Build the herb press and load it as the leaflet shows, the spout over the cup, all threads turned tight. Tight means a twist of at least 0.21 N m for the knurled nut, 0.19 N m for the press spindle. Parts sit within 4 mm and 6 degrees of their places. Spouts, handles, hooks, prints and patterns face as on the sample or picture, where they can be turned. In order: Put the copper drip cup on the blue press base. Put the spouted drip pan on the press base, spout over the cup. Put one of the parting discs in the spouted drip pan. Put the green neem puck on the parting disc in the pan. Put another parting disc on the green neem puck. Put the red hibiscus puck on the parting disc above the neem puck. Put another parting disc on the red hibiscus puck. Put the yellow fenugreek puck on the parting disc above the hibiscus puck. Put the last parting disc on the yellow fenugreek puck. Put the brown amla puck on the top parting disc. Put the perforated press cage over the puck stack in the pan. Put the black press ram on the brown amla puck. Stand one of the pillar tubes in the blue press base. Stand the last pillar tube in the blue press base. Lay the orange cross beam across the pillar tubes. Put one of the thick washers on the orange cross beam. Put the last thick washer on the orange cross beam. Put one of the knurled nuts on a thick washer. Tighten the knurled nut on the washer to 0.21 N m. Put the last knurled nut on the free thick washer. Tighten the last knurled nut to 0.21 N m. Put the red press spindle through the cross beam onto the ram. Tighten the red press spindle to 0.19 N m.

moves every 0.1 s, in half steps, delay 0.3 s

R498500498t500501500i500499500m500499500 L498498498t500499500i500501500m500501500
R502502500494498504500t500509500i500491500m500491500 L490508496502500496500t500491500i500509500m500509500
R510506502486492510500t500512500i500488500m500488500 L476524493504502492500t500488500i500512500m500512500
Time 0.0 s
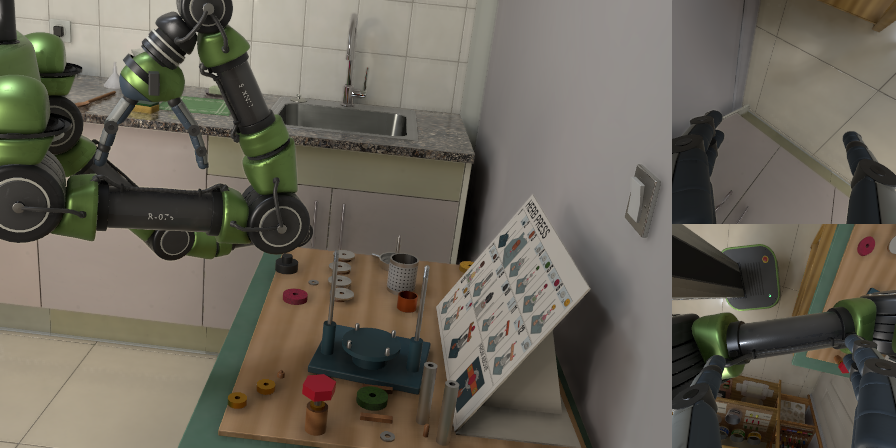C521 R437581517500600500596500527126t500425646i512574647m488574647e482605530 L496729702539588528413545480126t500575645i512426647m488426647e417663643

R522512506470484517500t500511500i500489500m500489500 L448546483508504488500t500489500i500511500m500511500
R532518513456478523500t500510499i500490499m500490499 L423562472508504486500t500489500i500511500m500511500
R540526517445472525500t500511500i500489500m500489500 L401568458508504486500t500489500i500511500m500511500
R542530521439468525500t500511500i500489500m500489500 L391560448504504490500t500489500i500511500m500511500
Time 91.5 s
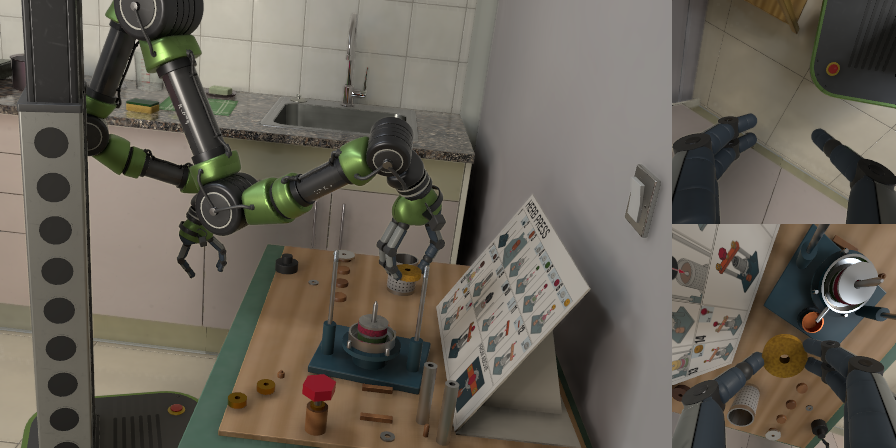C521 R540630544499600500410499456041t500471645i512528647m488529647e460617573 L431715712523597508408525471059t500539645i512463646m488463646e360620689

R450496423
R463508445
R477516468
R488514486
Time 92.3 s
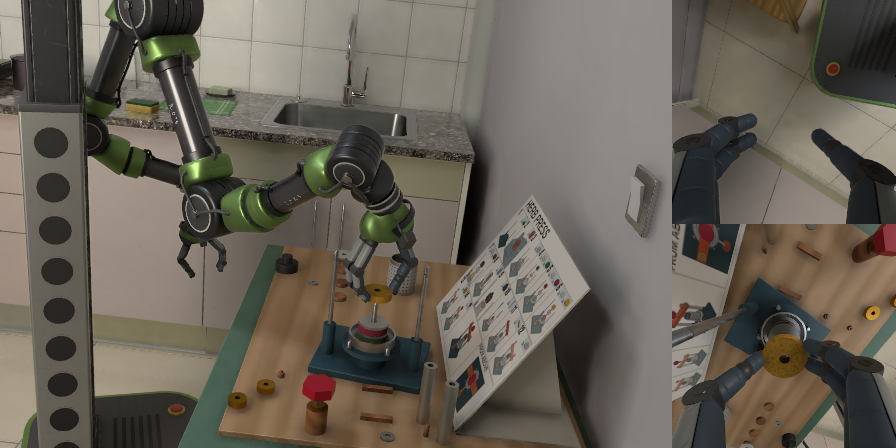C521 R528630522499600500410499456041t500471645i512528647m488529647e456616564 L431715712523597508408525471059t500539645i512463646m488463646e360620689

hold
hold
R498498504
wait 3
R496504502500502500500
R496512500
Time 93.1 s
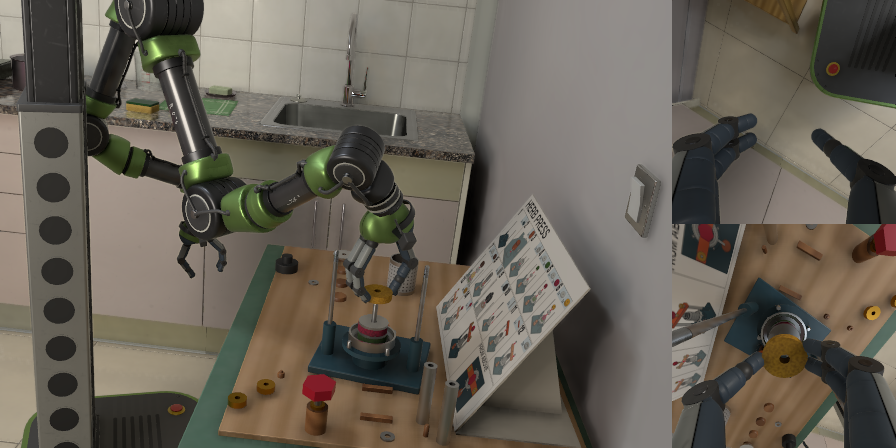C521 R528630522499600499410498456041t500471645i512528647m488529647e456616565 L431715712523597508408525471059t500539645i512463646m488463646e360620689

R496520500
R498526502
R498532502
R498538502
R498536502
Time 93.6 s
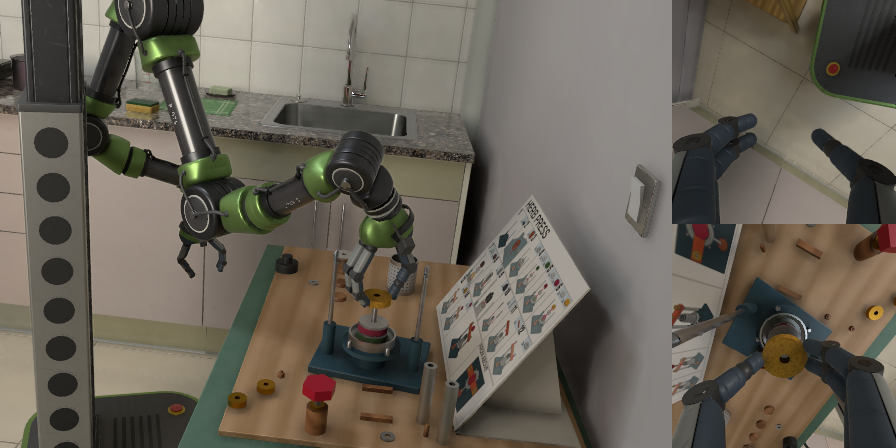C521 R528634522498600500410498457041t500471645i512528647m488529647e455617565 L431715712523597508408525471059t500539645i512463646m488463646e360620689

R498530502t500507499i500494499m500494499
R498516502t500502500i500498500m500498500
Rt500499500i500501500m500501500
Rt500498500i500502500m500502500
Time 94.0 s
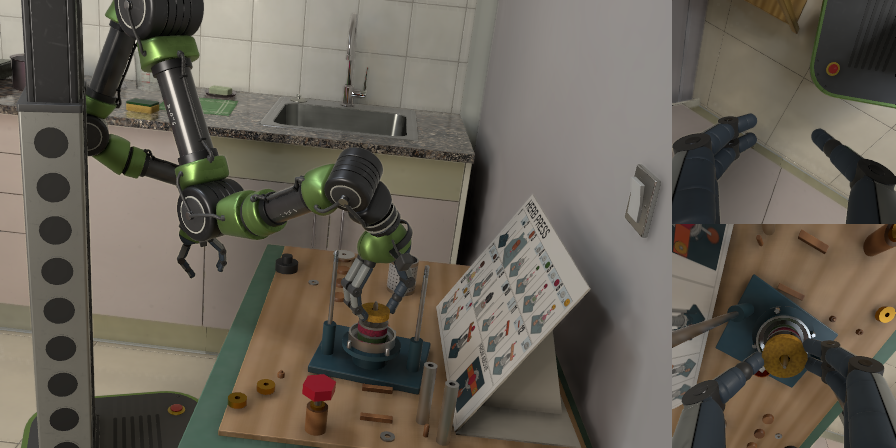C521 R528639522498600500410498457041t500471645i512528647m488529647e454618567 L431715712523597508408525471059t500539645i512463646m488463646e360620689

Rt500497500i500504500m500503500
Rt500497500i500504500m500504500
Rt500497500m500503500
hold
hold
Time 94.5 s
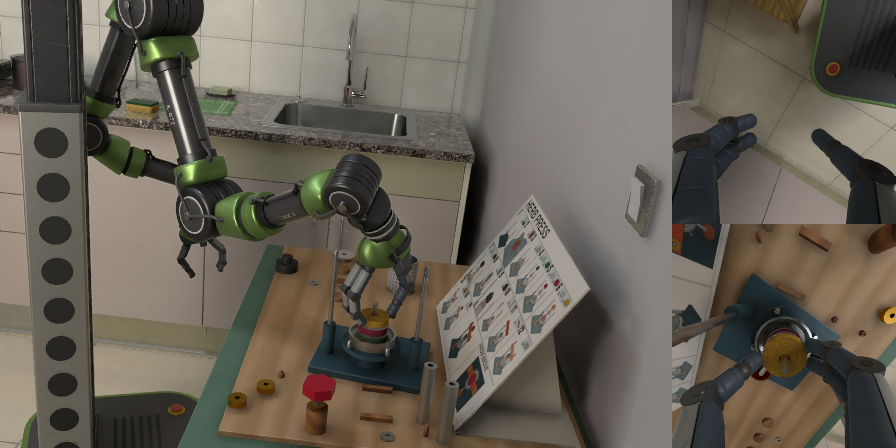C521 R528641522498600500410498457047t500468645i512531647m488532647e453618567 L431715712523597508408525471059t500539645i512463646m488463646e360620689

Rt500499500
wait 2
R498486502
R498474506t500498500i500502500m500501500
R501468528500498500500
R505474554500496500500t500499500
R506488588500494500500
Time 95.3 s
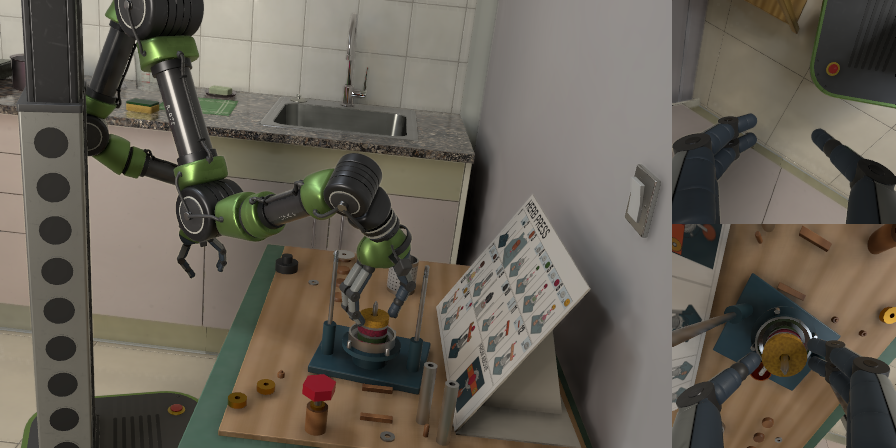C521 R528640522498600500410498457051t500465645i512533647m488534647e453618567 L431715712523597508408525471059t500539645i512463646m488463646e360620689

R506500610500494500500
R501510624500494500500
R497516628
R493522628502496500500
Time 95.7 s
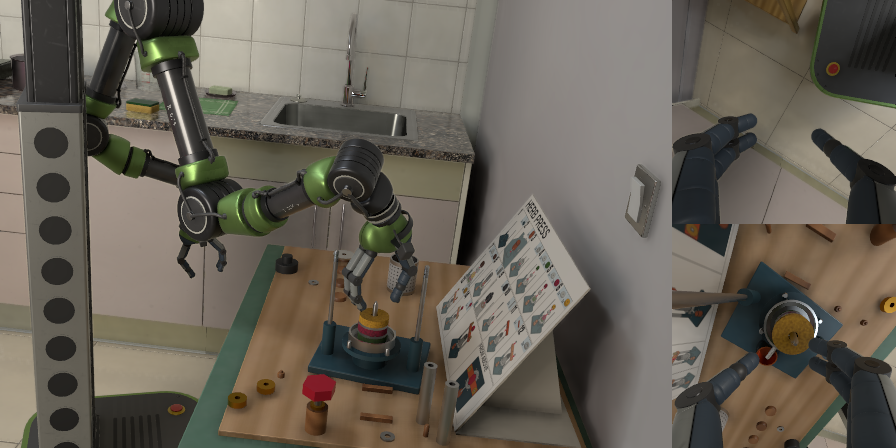C521 R529637532498600499411498455054t500464645i512535647m488535647e452620573 L431715712523597508408525471059t500539645i512463646m488463646e360620689

R489524626
R487526626502496500500
R485526626500496498500
R483524626
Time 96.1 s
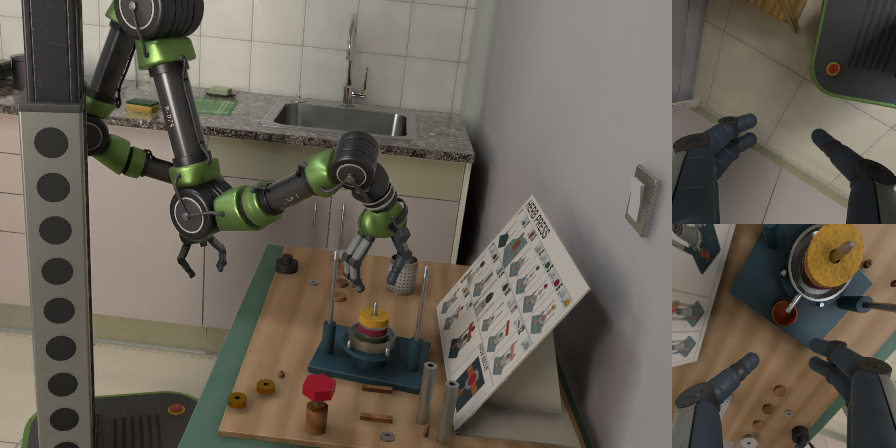C521 R529640555498600499412498452054t500464645i512535647m488535647e445624583 L431715712523597508408525471059t500539645i512463646m488463646e360620689

R483524626500496498500
R481522626500496500500
R481520626502494500500
R481518626502492500500
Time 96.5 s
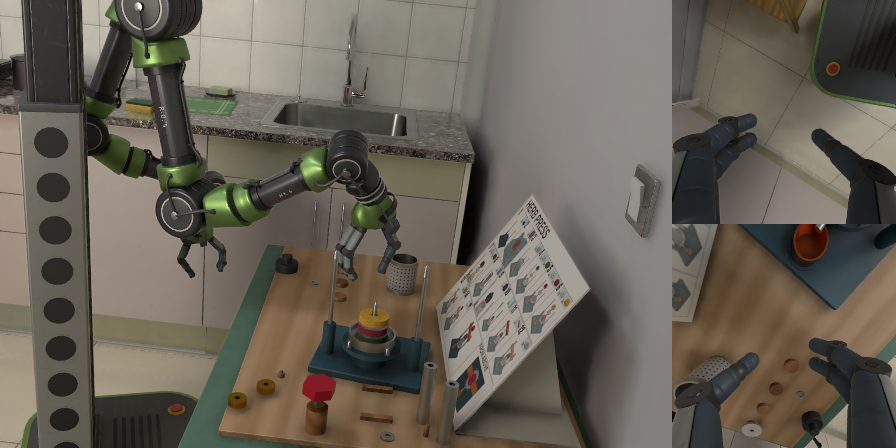C521 R526645577499600499413498451054t500464645i512535647m488535647e436626590 L431715712523597508408525471059t500539645i512463646m488463646e360620689

R483518626502490500500
R483516626500490500500
R485514626500488500500
R487512624502488498500
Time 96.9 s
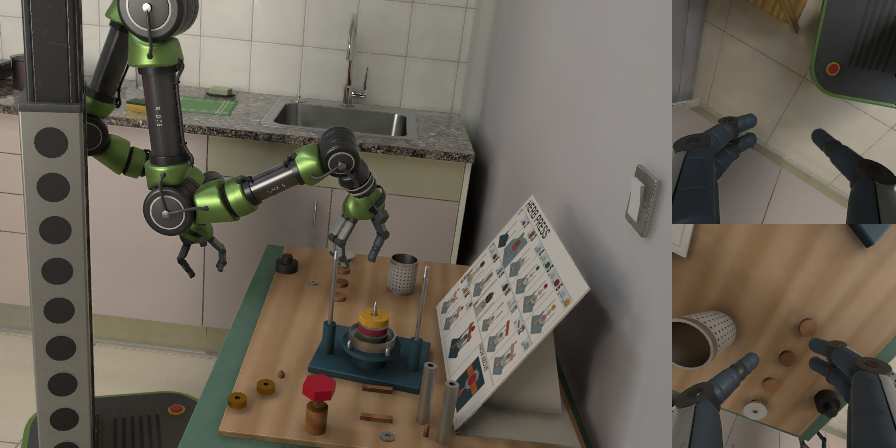C521 R523648599498600499415498447054t500464645i512535647m488535647e430627593 L431715712523597508408525471059t500539645i512463646m488463646e360620689

R490512618502486500500
R492512604502488500500
R494514588502490500500
R497518562
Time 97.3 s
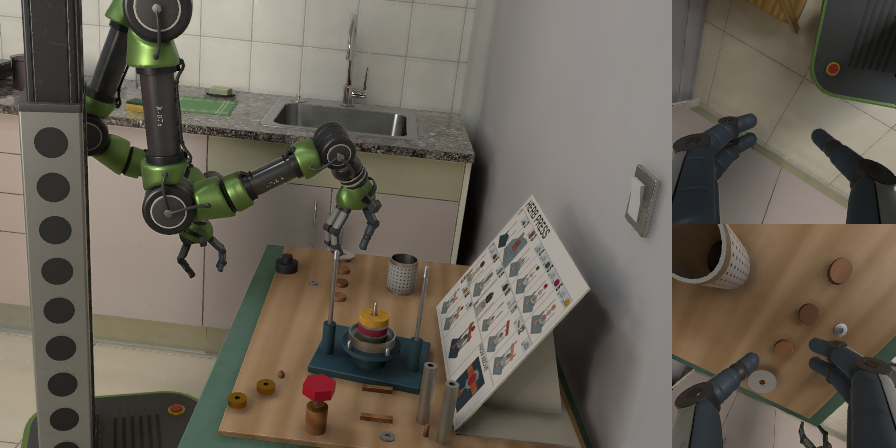C521 R521651621499600499419498442054t500464645i512535647m488535647e429627595 L431715712523597508408525471059t500539645i512463646m488463646e360620689

R497518540502496500500
R498512520
R498506506
hold
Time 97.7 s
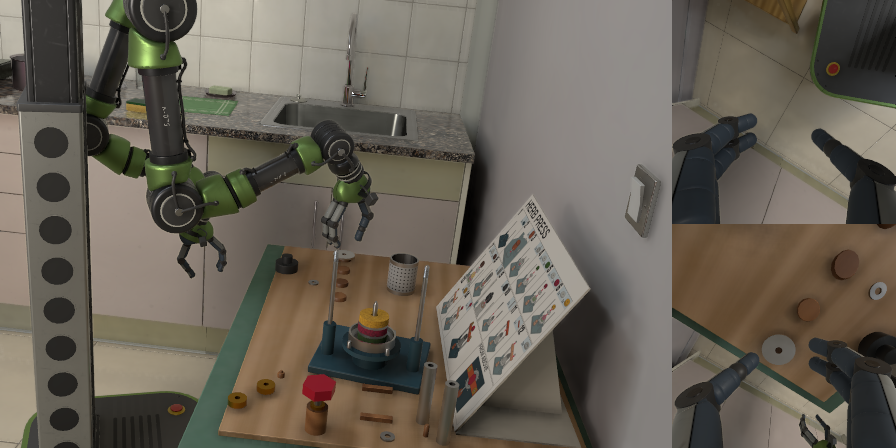C521 R520654635498600499422498437054t500464645i512535647m488535647e431627597 L431715712523597508408525471059t500539645i512463646m488463646e360620689

hold
hold
hold
R498498500
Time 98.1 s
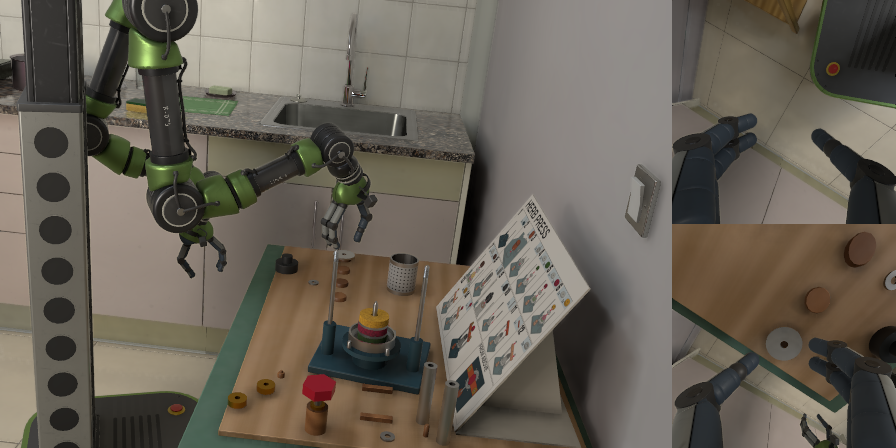C521 R520655637498600499423498437054t500464645i512535647m488535647e431627597 L431715712523597508408525471059t500539645i512463646m488463646e360620689

hold
R498500498
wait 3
R500514500498500498500
R500530500
R500542500
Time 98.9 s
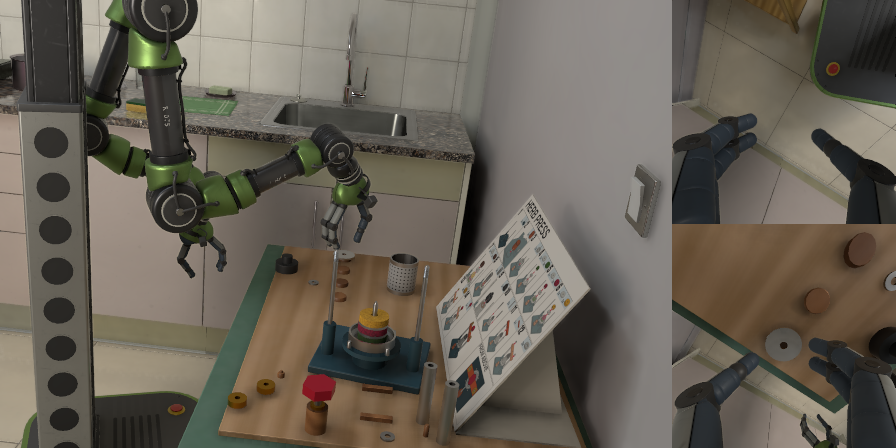C521 R519655637498600499423498437054t500464645i512535647m488535647e430627596 L431715712523597508408525471059t500539645i512463646m488463646e360620689

R498540500
R498528500
hold
hold
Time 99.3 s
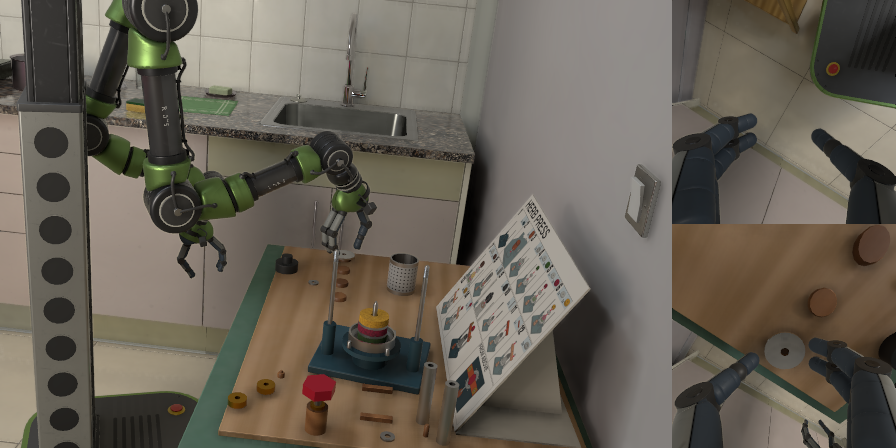C521 R520661637499600498423498437054t500464645i512535647m488535647e429627596 L431715712523597508408525471059t500539645i512463646m488463646e360620689

Rt500504500i500496500m500496500
Rt500505500i500495500m500495500
Rt500505500i500495500m500495500
Rt500505500i500495500m500495500
Rt500505500i500495500m500495500
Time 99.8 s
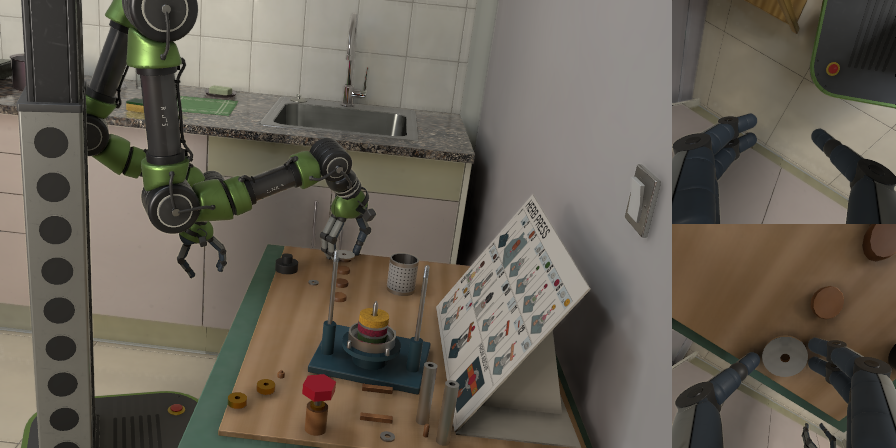C521 R520663637499600498423498437049t500467645i512533647m488532647e429627596 L431715712523597508408525471059t500539645i512463646m488463646e360620689

Rt500505500i500495500m500495500
Rt500502499i500498499m500498499
Rt500505499i500496499m500496499
Rt500508497i500494498m500493498
Rt500509498
Rt500509498i500493498m500492498
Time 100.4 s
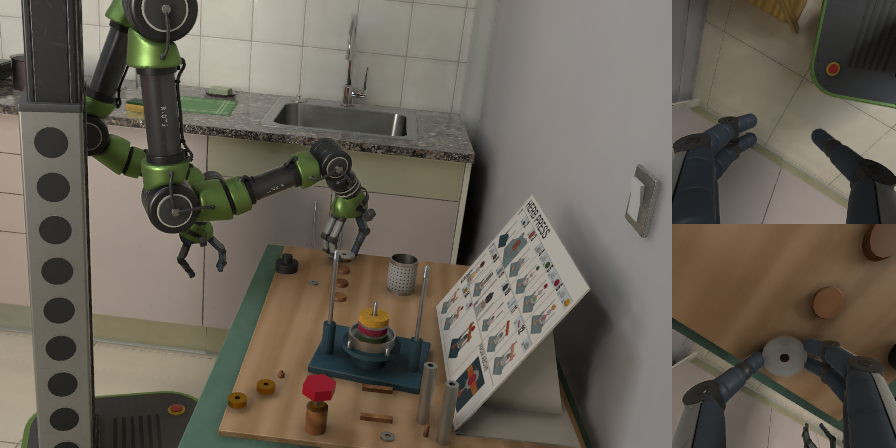C521 R520663637499600498423498437042t500470645i512529647m488529647e429627596 L431715712523597508408525471059t500539645i512463646m488463646e360620689

hold
hold
R498484498i500494499
R498470492
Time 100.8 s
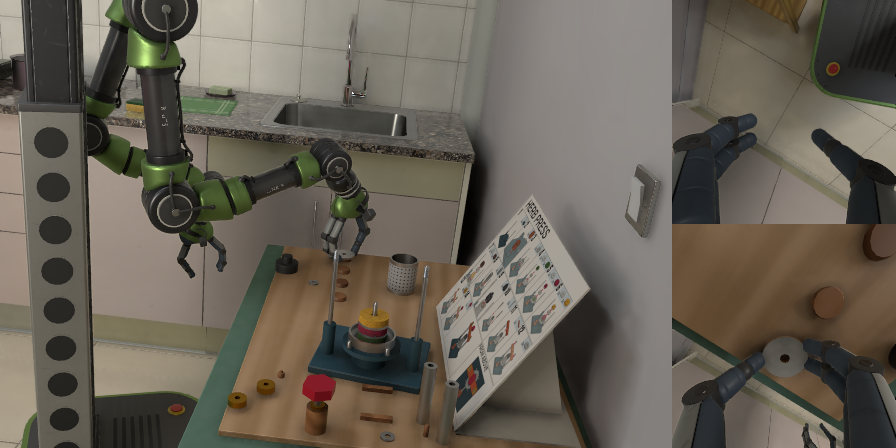C521 R520663637499600498423498437040t500471645i512528646m488528647e429627596 L431715712523597508408525471059t500539645i512463646m488463646e360620689

R497456472500502500500
R495452444500506500500
R498450412500510500500
R502452390500512500500
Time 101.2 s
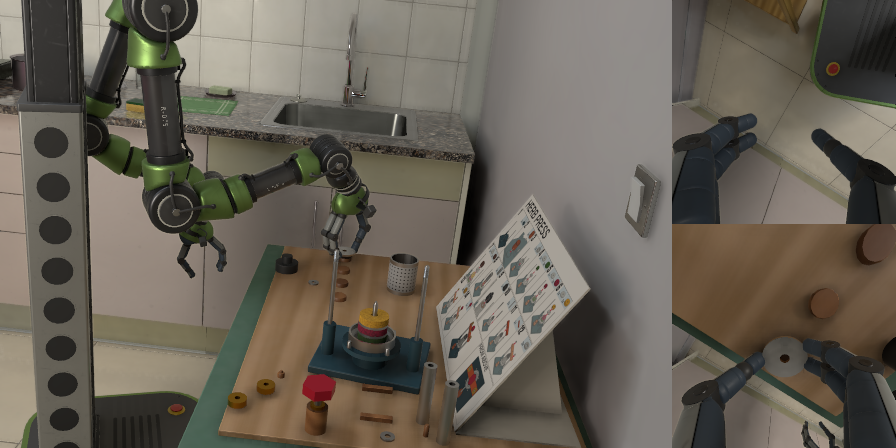C521 R520659636499600499423498437040t500471645i512528646m488528646e429627596 L431715712523597508408525471059t500539645i512463646m488463646e360620689

R507454378500514500500
R509458374500514500500
R513460374500512500500
R517462374498512500500
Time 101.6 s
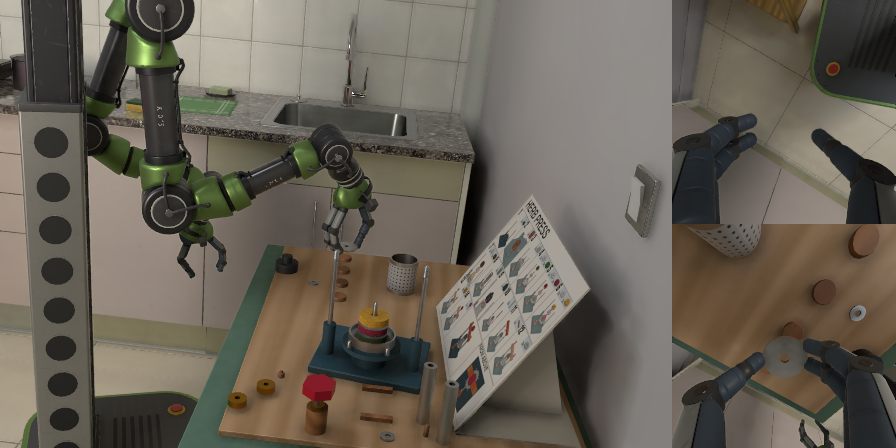C521 R520651618499600499419499442040t500471645i512528646m488528646e428627594 L431715712523597508408525471059t500539645i512463646m488463646e360620689

R519462374498510500500
R519462374498508500500
R521462374498506500500
R521462374498506500500
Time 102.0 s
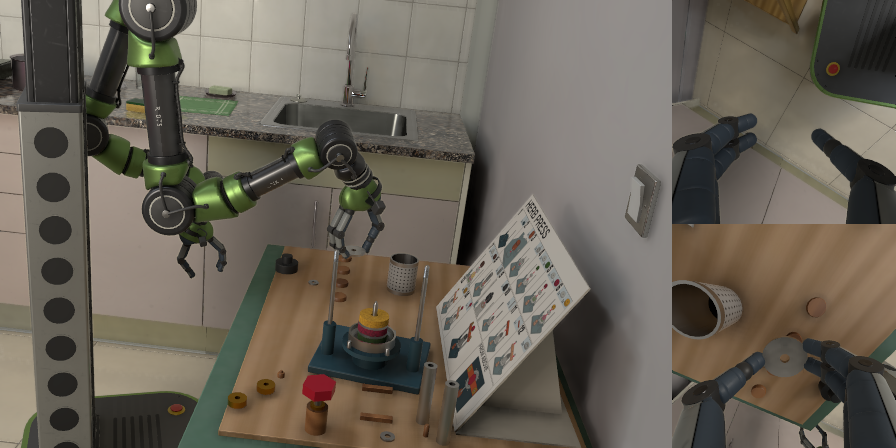C521 R523644596499600499414499448040t500471645i512528646m488528646e432627593 L431715712523597508408525471059t500539645i512463646m488463646e360620689

R521464372
R521464372500504500500
R519464374
R517464374
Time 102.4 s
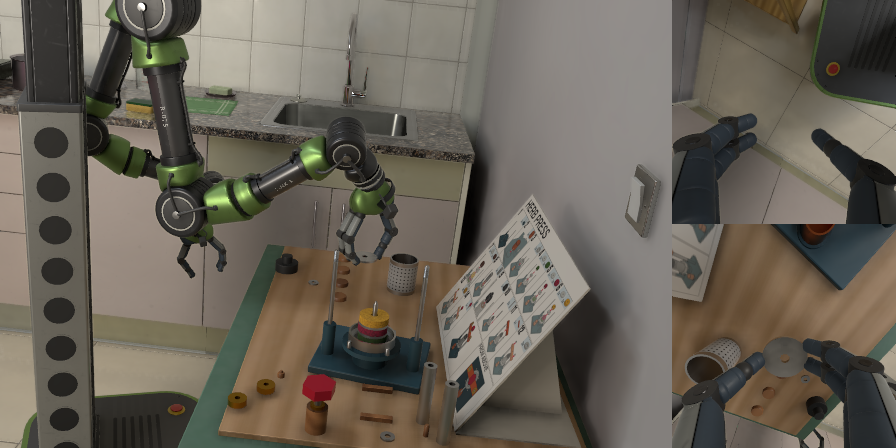C521 R528638574499600499413499451040t500471645i512528646m488528646e441625588 L431715712523597508408525471059t500539645i512463646m488463646e360620689

R513466372498502502500
R509468372
R501472374498504500500
R491478380498506500500
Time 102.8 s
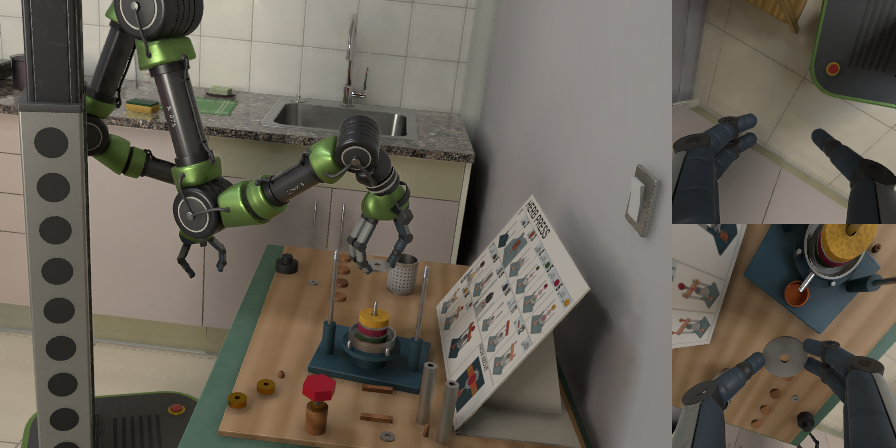C521 R531632552499600500412499452040t500471645i512528646m488528646e452622578 L431715712523597508408525471059t500539645i512463646m488463646e360620689

R480490394500506500500
R474502413500506500500
R477514444
R483522470
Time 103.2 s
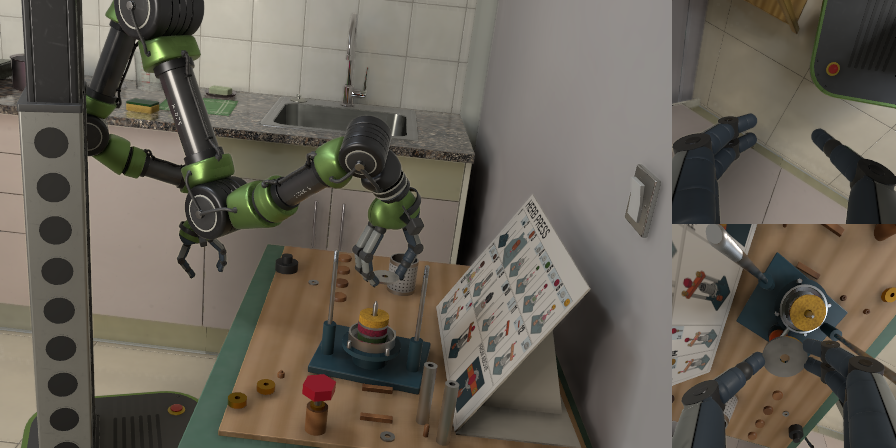C521 R531629532498600499411498454040t500471645i512528646m488528646e457618570 L431715712523597508408525471059t500539645i512463646m488463646e360620689

R490516488
R494508498
R496500502498500500500
hold
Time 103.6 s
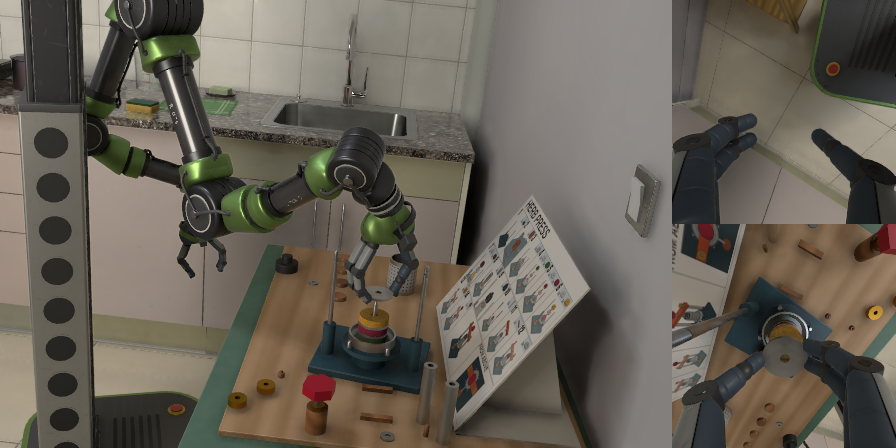C521 R528632522498600500410499456040t500471645i512528646m488528646e456617565 L431715712523597508408525471059t500539645i512463646m488463646e360620689

hold
hold
hold
hold
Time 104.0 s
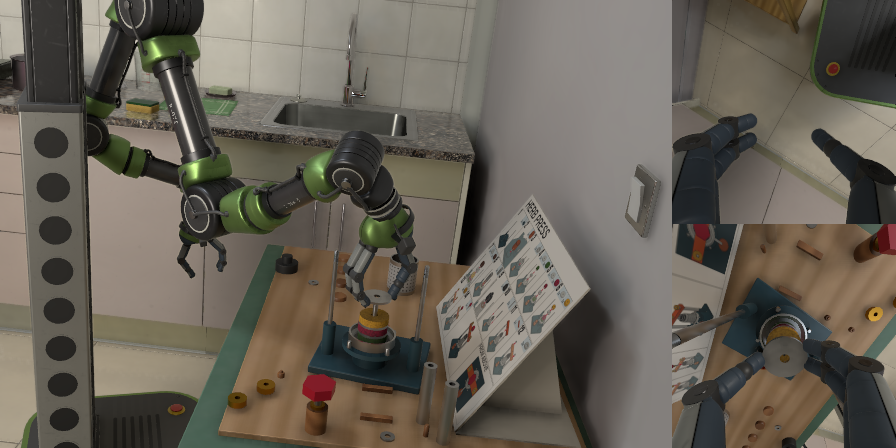C521 R528632522498600499410498456040t500471645i512528646m488528646e456617565 L431715712523597508408525471059t500539645i512463646m488463646e360620689

R498496504
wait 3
R498506502
R498514502
R498524502
R498530500
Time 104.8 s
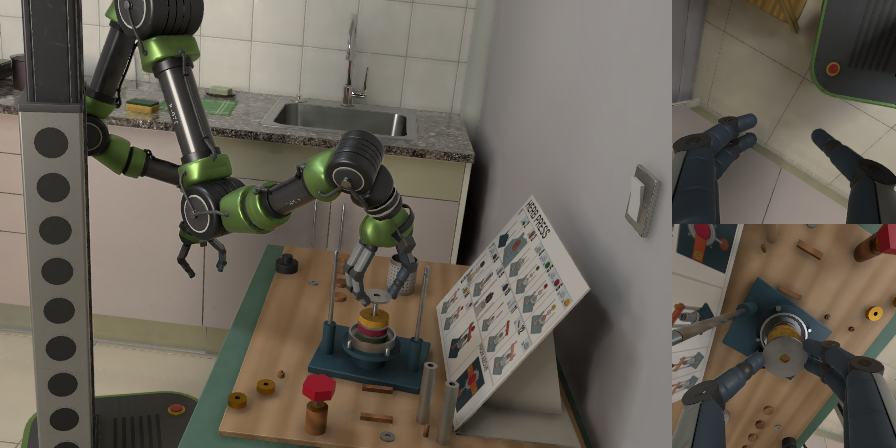C521 R528632522498600499410498456040t500471645i512528646m488528646e456617565 L431715712523597508408525471059t500539645i512463646m488463646e360620689

R498532500
R496528502t500506499i500495499m500494499
R496518502t500502500i500498500m500498500
Rt500499500i500501500m500501500
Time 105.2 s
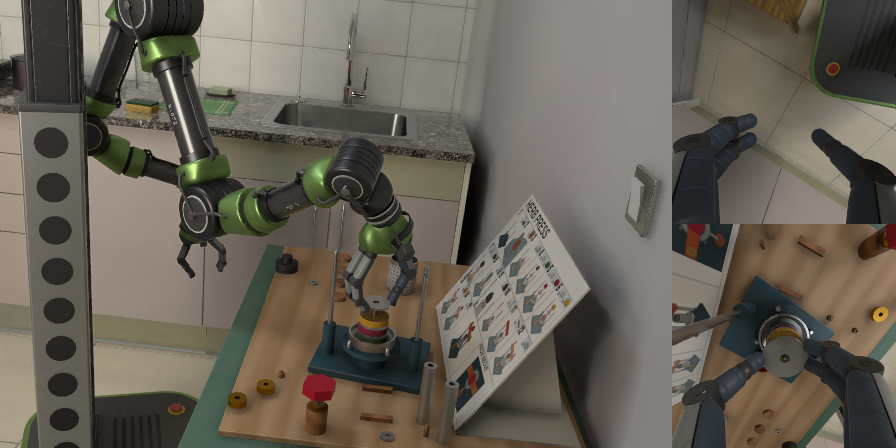C521 R528637522498600499410498456040t500471645i512528646m488528646e454618567 L431715712523597508408525471059t500539645i512463646m488463646e360620689

Rt500498500i500502500m500502500
Rt500497500i500504500m500504500
Rt500496500i500504500m500504500
Rt500497500
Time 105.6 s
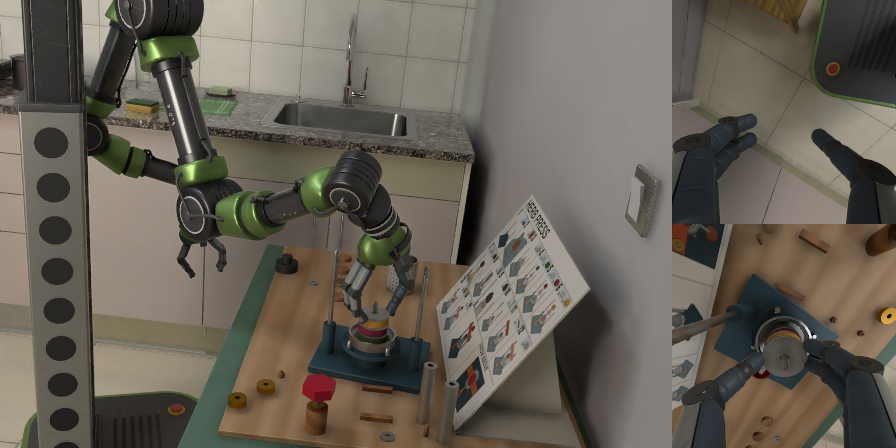C521 R528640522498600499410498456043t500470645i512529647m488529647e453618567 L431715712523597508408525471059t500539645i512463646m488463646e360620689

Ri500502500
Rt500499500
Rt500499500i500501500m500501500
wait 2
R498484502
